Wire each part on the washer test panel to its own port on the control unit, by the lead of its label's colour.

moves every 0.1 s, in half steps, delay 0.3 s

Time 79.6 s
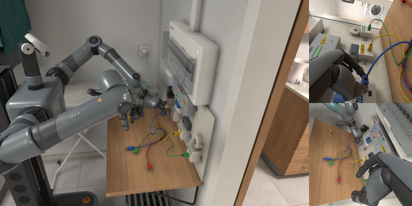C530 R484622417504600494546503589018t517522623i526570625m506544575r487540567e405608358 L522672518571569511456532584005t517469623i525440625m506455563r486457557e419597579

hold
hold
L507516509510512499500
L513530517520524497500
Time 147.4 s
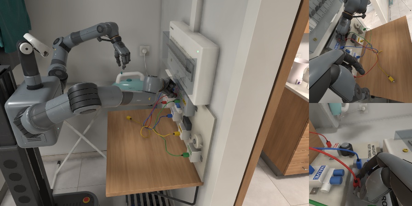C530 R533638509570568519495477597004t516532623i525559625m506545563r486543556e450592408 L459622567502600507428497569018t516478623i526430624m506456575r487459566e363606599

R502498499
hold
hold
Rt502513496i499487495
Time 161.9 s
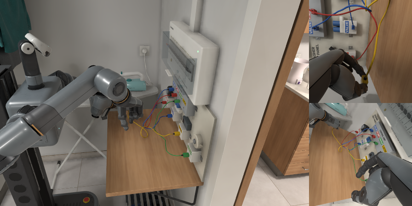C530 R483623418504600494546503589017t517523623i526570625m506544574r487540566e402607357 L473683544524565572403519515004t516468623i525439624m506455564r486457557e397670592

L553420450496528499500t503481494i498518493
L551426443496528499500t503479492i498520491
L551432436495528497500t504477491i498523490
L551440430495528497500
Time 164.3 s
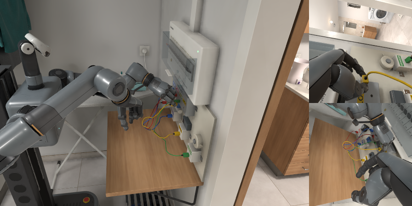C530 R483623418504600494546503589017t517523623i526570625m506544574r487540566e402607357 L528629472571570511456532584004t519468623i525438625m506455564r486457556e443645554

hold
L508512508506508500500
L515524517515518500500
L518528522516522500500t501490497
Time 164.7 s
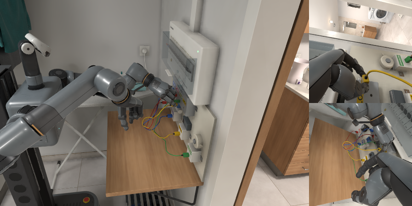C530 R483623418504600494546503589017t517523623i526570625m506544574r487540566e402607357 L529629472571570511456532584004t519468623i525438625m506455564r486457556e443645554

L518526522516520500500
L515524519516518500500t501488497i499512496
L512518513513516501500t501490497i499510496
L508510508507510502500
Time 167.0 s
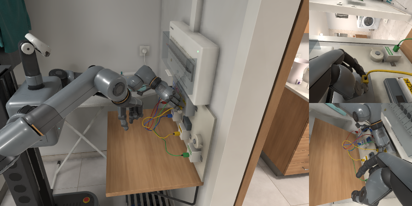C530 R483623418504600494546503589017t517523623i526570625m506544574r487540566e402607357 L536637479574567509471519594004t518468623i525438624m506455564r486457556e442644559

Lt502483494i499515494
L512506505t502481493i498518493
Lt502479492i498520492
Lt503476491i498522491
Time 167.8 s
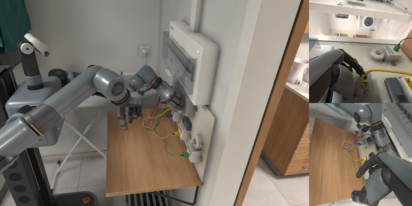C530 R483623418504600494546503589017t517523623i526570625m506544574r487540566e402607357 L537637479574567509471520594003t517467623i525439624m506455564r486457556e442644558

L524510512
L527512513
L528512513t502478492i498523490
hold
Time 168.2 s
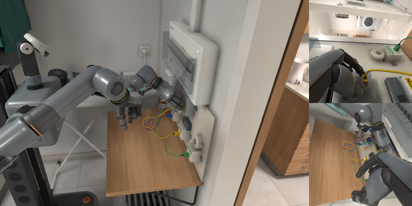C530 R482622418504600494546503589017t517523623i526570625m506544574r487540566e402607357 L537637479574567509471520594003t517467622i525439624m506455564r486457556e442644558

hold
L512508507
L503502503
L498498499
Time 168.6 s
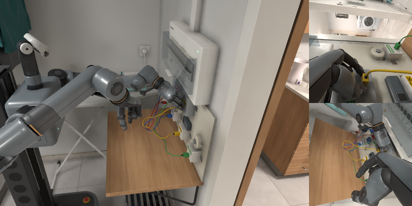C530 R483623418504600494546503589017t517523623i526570625m506544574r487540566e402607357 L539638479574567508472520594002t514466622i525439624m506455564r486457556e442644557

L498498499
Lt506481493i498519492
Lt506484495i499516494
Lt505491498i499509497m500499499
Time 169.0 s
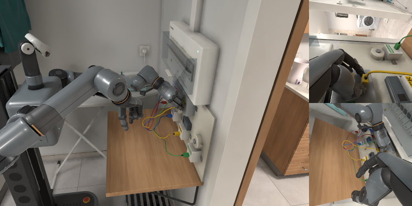C530 R484623418504600494546503589017t517523623i526570625m506544574r487540566e402607357 L539637479574567509471519594002t513467622i525440624m506455564r486457556e442644557

Lt505492498
Lt505491498
hold
Lt502495499i500505499
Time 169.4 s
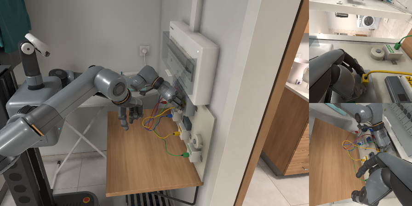C530 R484623418504600494546503589017t517523623i526570625m506544574r487540566e402607357 L539637479574567509471519594003t514467623i525439624m506455563r486457556e442644557

Lt499500500i500500501
Lt499501500i500499500
Li500499500
L500500500t500502499i500498499
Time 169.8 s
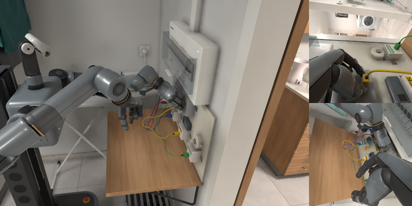C530 R483623418504600494546503589017t517523623i526570625m506544574r487540566e402607357 L539637479574567509471519594005t515468623i525439625m506454563r486457556e442644557

Lt500502500
Li500498500
Lt501503500i500499500m500501504r500501503
L494500500501496502500t502502500i500499500m500502507r500501505
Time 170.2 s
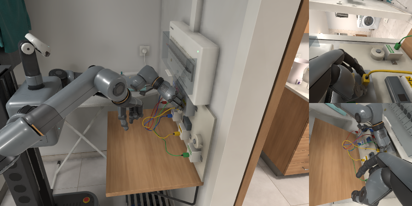C530 R483623418504600494546503589017t517523623i526570625m506544574r487540566e402607357 L539637479574567509471519594008t514470623i525437624m506454563r486457556e442644557

L481500499501490504500t502502500i500499500m500501508r500501505
L472502497503486503500t502501501m500501507r500501505e499494504
L470502498504484505500m500500505r500501505e499496502
L477500498503488503500m500500504r500501505e501498498
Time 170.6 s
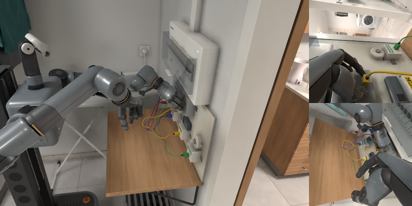C530 R483623418504600494546503589017t517523623i526570625m506544574r487540566e402607357 L538637479573567511468519593010t515473623i525435624m506456568r487458560e442644557

L489502499501494502500
L498500501
hold
hold
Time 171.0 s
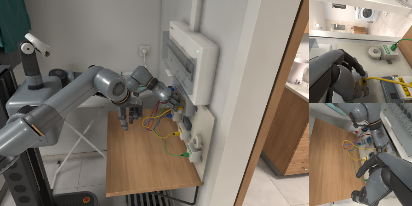C530 R483623418504600494546503589017t517523623i526570625m506544574r487540566e402607357 L532638479570569519459516590011t516474624i525435624m506456574r487460566e442643557

L498504499t501494500i500503501
L498508499498502501500
L500506500t500494500i499504500
Lt500498499
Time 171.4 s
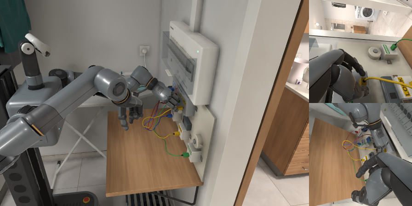C530 R483623418504600494546503589017t517523623i526570625m506544574r487540566e402607357 L532638479570569519459516590011t516473624i525435624m506456575r487460567e442643557

Lt500492498i499509497m500500499r500500499
Lt500498500i500503500m500500501r500500501
L499500496t500495499i499505499m500500499r500500499
L501502496t501488496i499511496m500500497r500500497
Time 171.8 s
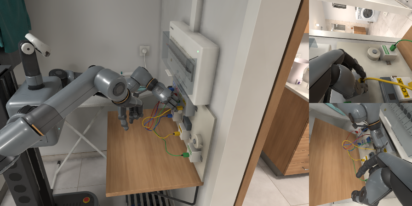C530 R483623418504600494546503589017t517523623i526570625m506544574r487540566e402607357 L532639479570570518460517590003t517467623i525439625m506456575r487460567e442644558

L508502498t502480492i498519491r500500497
L514500505t500503501i500498501m500500501r500500501
L520498511t500506502
L527498515t500508502i500497501
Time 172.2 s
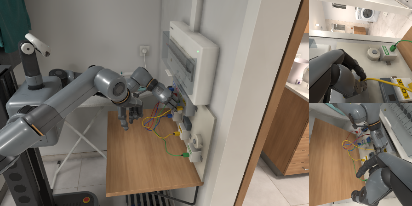C530 R483623418504600494546503589017t517523623i526570625m506544574r487540566e402607357 L532639478570570518460517590000t517462622i524444624m506456573r487460565e442644557

L532500518t499506502
L537504523i500496502
L538508525i500496502
R512504507 L538508531501494498500t500499500
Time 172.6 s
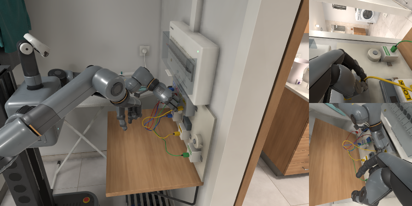C530 R482622418504600494546503589017t517523623i526570625m506544574r487540566e402607357 L533639477570570517461517590000t518466623i524444624m506456574r487460566e443644556

L536508532t500498499i501494502
L531510531t500497499i501493502
L521508525t500496499
L512504520t500496499i501493502
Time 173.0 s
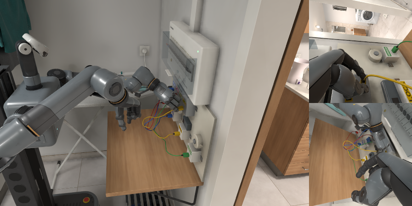C530 R482622417505600494546503589017t517523623i526570625m506544574r487540566e402607357 L534638476570570516462517591003t517470625i524445624m506456575r487460566e443643555

L503502512
R505502503 L501500504t500499500
L502500501i500498501
R499500498 L502500501i500499501
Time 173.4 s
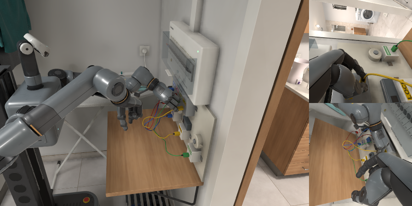C530 R483623418504600494546503589017t517523623i526570625m506544574r487540566e402607357 L533638478570569517460517590001t517466624i525440625m506456575r487460566e443643556

L504500501i500500501
L504500501500500500500i500501500
R500500500 Li500501500
hold
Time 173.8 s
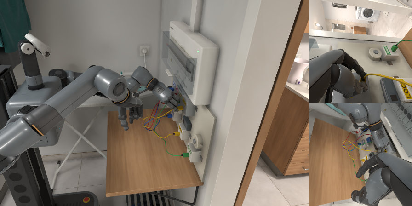C530 R483623418504600494546503589017t517523623i526570625m506544574r487540566e402607357 L532638478570569518459517590001t517465624i525438626m506456575r487460566e442644557

Lt500501500i500499500
R502500501 Lt500507500i501493499
L501500504t500508500i501490499
R501500504 L501500504i501490499
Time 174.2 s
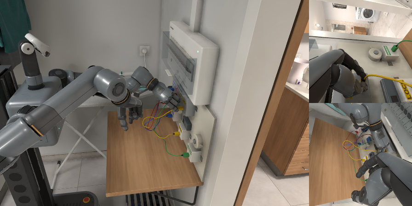C530 R483623418504600494546503589017t517523623i526570625m506544574r487540566e402608357 L533638477570569518460517590001t517465624i525440626m506456575r487460566e443643556

hold
Li500501500
Li500503500
hold
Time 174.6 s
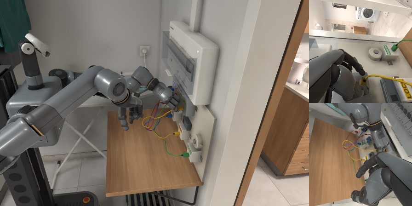C530 R483623418504600494546503589017t517523623i526570625m506544574r487540566e402607357 L533638478570569518460517590012t517473624i526431625m506456575r487460566e443643556

Li500502500
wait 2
L499502498509500502500
L499504496517500502500
L498506492519500503500
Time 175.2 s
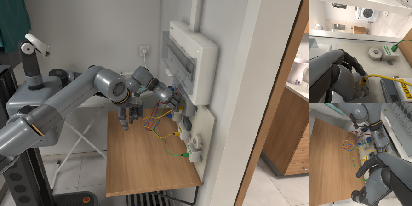C530 R483623418504600494546503589017t517523623i526570625m506544574r487540566e402607357 L533638478570569518460517590012t517473624i525434625m506456575r487460566e443643556

L496506493518500503500
L497502497511500501500
hold
L501500502
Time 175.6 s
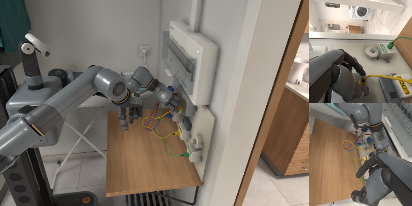C530 R483623418504600494546503589017t517523623i526570625m506544574r487540566e402607357 L533639477569568525459507591012t517473624i525434625m506456575r487460566e444640554

hold
hold
hold
L498502501t500494500i499505500
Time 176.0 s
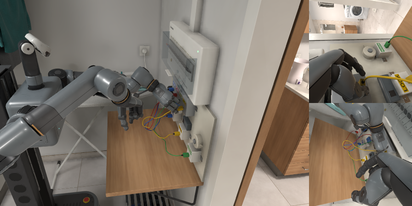C530 R483623418504600494546503589017t517523623i526570625m506544574r487540566e402607357 L533639477568567528459503591012t517473624i525434625m506456575r487460566e444639553

L498502501
hold
Lt500499500i500501500
Lt501493498i500507498m500500499r500500499
Lt500498500i500502500m500500501r500500501
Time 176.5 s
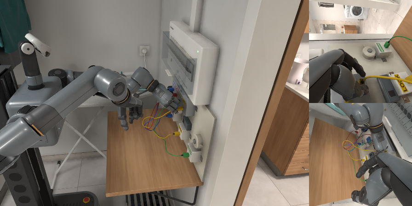C530 R483623418504600494546503589017t517523623i526570625m506544574r487540566e402607357 L532639477568567528459503591006t517470624i525437625m506456575r487460566e444639553

Lt501494498i500505498m500500499r500501500
L501500502t501487495i499512495m500500497r500500498
L505500505t500498500i500501500m500500501r500500499
L513500509t501491497i500508497m500500499r500499498
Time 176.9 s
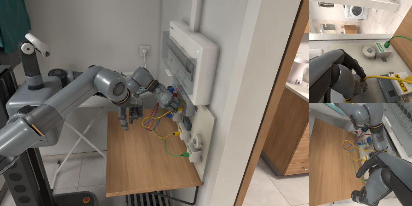C530 R483623418504600494546503589017t517523623i526570625m506544574r487540566e402607357 L532639477568567528459503591000t517465623i524442624m506456575r487460566e444639553

L520498513500498500500t502483493i499516493m500500497r500500497
L528498517t502479491i498519491m500500497
L535500521m500500497r500500497
L540502524m500500497r500500497
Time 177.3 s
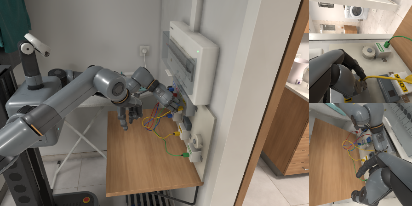C530 R483623418504600494546503589017t517523623i526570625m506544574r487540566e402607357 L533640477568568528460503592000t517462622i524445623m506456574r487459565e444639553

L537508523
L537510523t503481493i499515493m500500497r500500497
L540510524t503483494i499513494m500500497
Lt502484494i499512495m500500497r500499498
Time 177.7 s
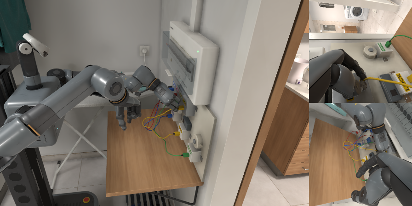C530 R481622418505600494546503589017t517523623i526570625m506544574r487540566e402607357 L534638477568568527460503592000t517462622i524447622m506456569r487459561e444639552

Lt502485495i499511496m500500497r500499498
Li499510496m500499498
L537510523t502486495r500499499
L526508518t502487496i499508497m500499499r500499499
L514504513i499507497
L504502507t502488496
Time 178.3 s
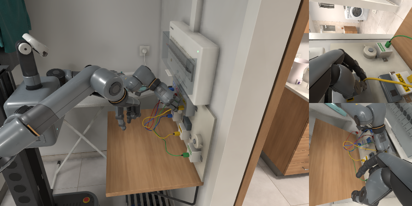C530 R481622418505600494546503589017t517523623i526570625m506544574r487540566e402607357 L534638477568568527460503592000t516463622i524448622m506456564r487458557e444639552

R507502502 L497500503
L495500504t502490497i500507498
R498498501 L497500503
L498500501500500500500
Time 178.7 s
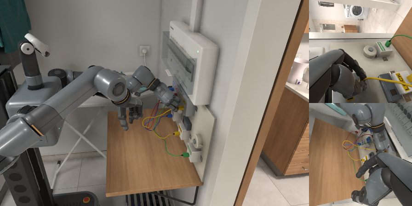C530 R484623418504600494546503589017t517523623i526570625m506544574r487540566e402607357 L534638477568568528459503591000t516462622i524446623m506455563r486458556e444639553

Lt502494498i500506498
R500500500 Lt502495499i500505499
Lt501500500i500500499m500501502r500500502
Lt501509501i501491501m500502507r500502506
